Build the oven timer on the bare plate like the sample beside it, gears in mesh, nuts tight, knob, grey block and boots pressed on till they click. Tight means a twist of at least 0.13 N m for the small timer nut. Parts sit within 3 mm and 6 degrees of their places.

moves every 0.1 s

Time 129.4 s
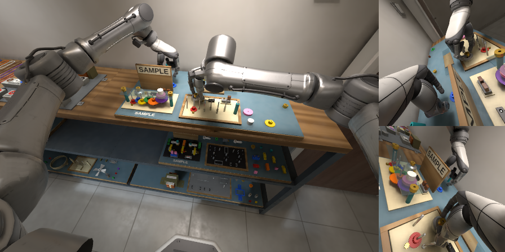C547 R509597381501600499451501587011t516531623i518570624m507547579r489544571e599555318 L480591415500600500401500490012t515469634i516429635m507453580r489457571e414552339

R502499500500447501500t501506500i500495500m500500501
R500498500500448501500i500495500
R499497500501466502500t501506500i500499500
R499497499500486502500t500501499i500498499
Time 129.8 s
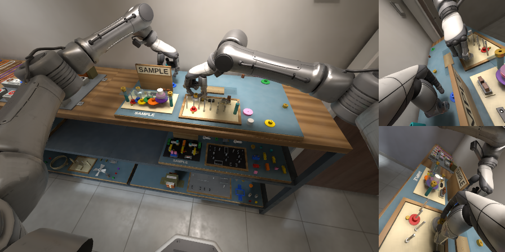C547 R509597382500600500411500545006t517535623i518567624m507547580r489544571e601552317 L480591415500600500401500490012t515469634i516429635m507453580r489457571e414552339

R500498499500497501500t501514495i502487494m500500499r500500499
R500498499t503527487i505475485m500500496r500500497
Rt505537480i508468477
R501498499500502500500t504536480i507469478m500500496r500500497
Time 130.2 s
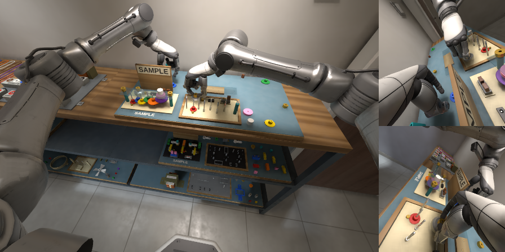C547 R509596382500600500410500544003t517537622i519565623m507547576r490544568e601553317 L480591415500600500401500490012t515469634i516429635m507453580r489457571e414552339

R501498498500515500500t505536480m500500497r500500497
R501498498500531500500t504535480i507468478m500500497r500500497
R501498498500540500500t505535480m500500497r500500497
R501499499500540500500t505535480i507468477m500500497r500501497
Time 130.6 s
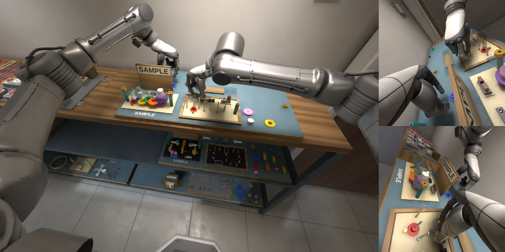C547 R509596381500600500438500578003t517537622i520566624m507547572r490544564e602553317 L480591415500600500401500490012t515469634i516429635m507453580r489457571e414552339

R501499500500527500500t505535480m500500497r500501497
R502499500500512500500t505535480m500500497r500501497
Rt505536480m500501497
Rt505535480r499501498
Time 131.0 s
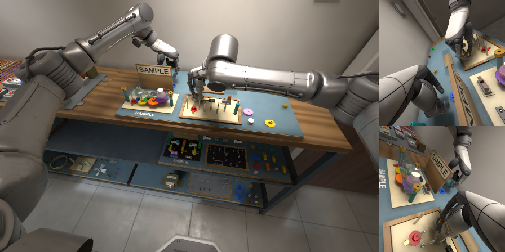C547 R509596381500600500452500588003t517537623i519566624m507548569r489545561e600554318 L480591415500600500401500490012t515469634i516429635m507453580r489457571e415552339

Rt505535480m500501499r499502499
Rt505535480
Rt504529485i505473482
Rt501512496i501488495r500499500
Rt500499500i500501500
hold
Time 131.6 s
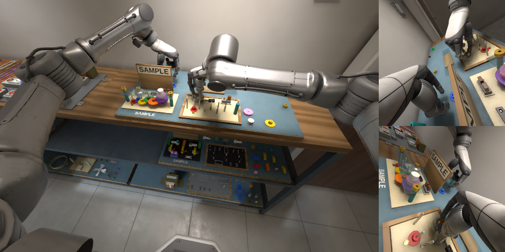C547 R509596382500600500452500588005t517536623i519566624m507548568r489546560e600554318 L480591415500600500401500490012t515469634i516429635m507453580r489457571e415552339

Rt500499500i500502500
Rt500499500
Rt500498500i500502500
Rt499494499i499504499m500499503r500499503
Ri499505499m500499506r501499506
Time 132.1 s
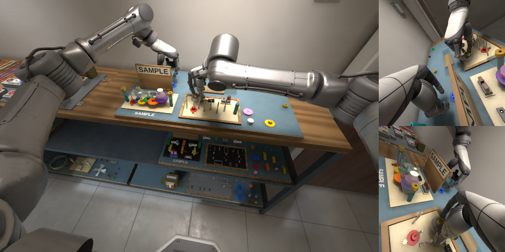C547 R509596382500600500452500588009t517533623i519570624m507548569r489545561e600553318 L480591415500600500401500490012t515469634i516429635m507453580r489457571e414552339

Rt500497500i499502500m500500506r501498508
Ri500499500m500500507r500499506
Rt500501500m500500506r500499505
R500499499500498500500i500499500
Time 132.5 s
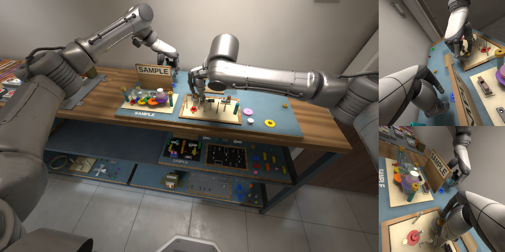C547 R509596382500600500452500588013t516530622i518571623m507547578r489544569e600553318 L480591415500600500401500490012t515469634i516429635m507453580r489457571e414552339

R500499499500484500500m500500502
R500499499500470500500
R501499499501475501500
R501498499501489501500
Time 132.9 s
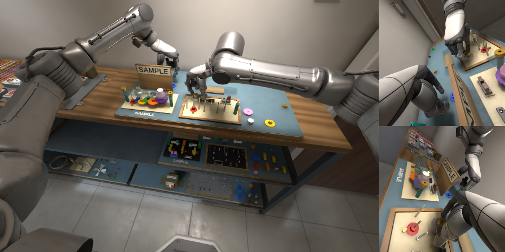C547 R509596382500600500429500570012t516531622i518571623m507547579r489543571e602552317 L480591415500600500401500490012t515469634i516429635m507453580r489457571e414552339

Rm499500501
hold
Rt500501500i500499500
Rt501505500i500496500
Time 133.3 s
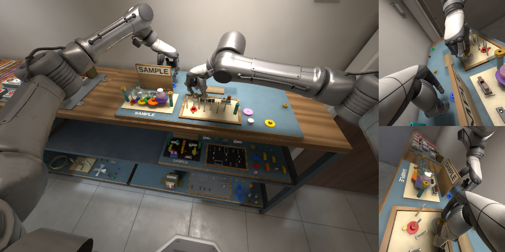C547 R509596382500600500427500569011t516531622i518571623m506547580r489543571e602552317 L480591415500600500401500490012t515469634i516429635m507453580r489457571e414552339

Ri500495500
Rt501505500i500495500
Rt501505500i501495500
Rt501504499i501496498
Rt501518493i503483491m500500498r500501498
Rt504530485i506472481m501500496r500500497
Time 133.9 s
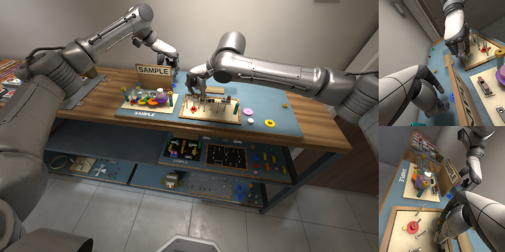C547 R509596382500600500427500569004t517536622i519566624m506547580r489543571e602552317 L480591415500600500401500490012t515469634i516429635m507453580r489457571e414552339

Rt504534482i507469478r500500497
Rt504535481i507468478m500500497r500500497
Rt504534481m500500497r500500497
Rt504534482m500500497r500500497
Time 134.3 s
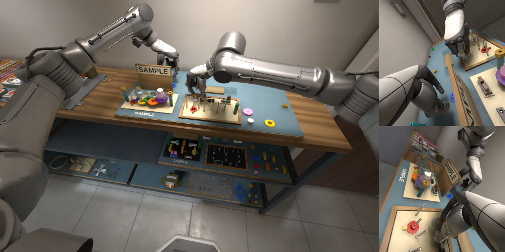C547 R509596382500600500427500569002t518538622i519566623m507547575r489544566e602552317 L480591415500600500401500490012t515469634i516429635m507453580r489457571e414552339

Rt504534482m500500497r500501497
Rt504534482m500500497r500501497
R500499499500501500500t504534481m500500497r500501497
R500499499500509500500t504534481m500500497
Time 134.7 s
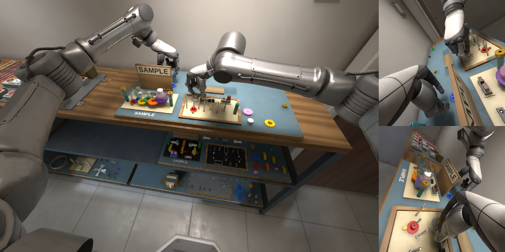C547 R509596382500600500428500569002t518538622i519566623m507547571r489545562e602552317 L480591415500600500401500490012t515469634i516429635m507453580r489457571e414552339

R500500499500519500500t504534481m500501497r500501498e496499502
R500500499500525500500t504534481
R500500499500525500500t504534481m500501499r500502499
R500500499500517500500t504534481
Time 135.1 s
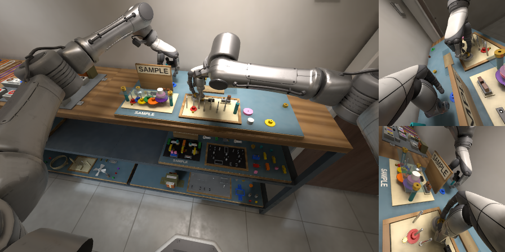C547 R509596382500600500452500588003t518538622i520566623m507548568r489546560e600552318 L480591415500600500401500490012t515469634i516429635m507453580r489457571e414552339

Rt504534481
Rt504534481
Rt504534481
Rt503528486i504473483 L501500498
Rt501511496i501488495 L503503494
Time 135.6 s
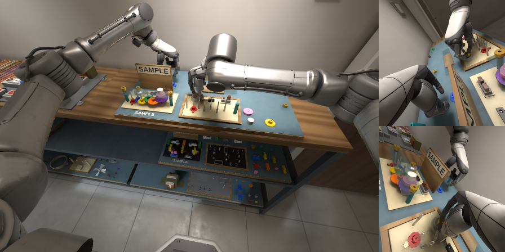C547 R509596382500600500457500590003t518538622i520566623m507548568r489547560e600552318 L480591415500600500401500490012t515469634i516429635m507453580r489457571e414552339

Rt500499500i500501500 L506507490
L506510489
R502498499t500499500 L505512492t500499500i500501500
R505489498i500501500 L504513495t501496500i501505500
